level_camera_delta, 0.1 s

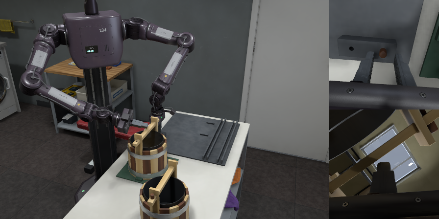R -100 713 1246, 97 18 -18, 25 -50 83, 0. L -48 880 1454, 0 100 0, -37 0 -93, 32. Base. Camera 1778, -1 45 89, 100 1 0

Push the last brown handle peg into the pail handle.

R500500500 L502521501500500500500 B500500500
